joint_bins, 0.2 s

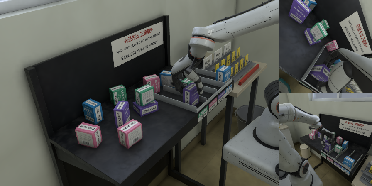R joints -36 -23 134 -54 66 22, 402 116 79, -10 -36 -93, 99 9 -14, 69, tips 21 21 177, 34 111 178, 9 112 178, -14 57 93, -30 55 85. Torso joints 447. Base. Camera -262 942 651, 68 -55 -48, -66 -75 -8

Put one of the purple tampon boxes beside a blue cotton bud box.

128 128 128 128 128 128 130 128 128 128 128 128 128 128 128 128 128 128 128 128 128 128 128 128 128 128
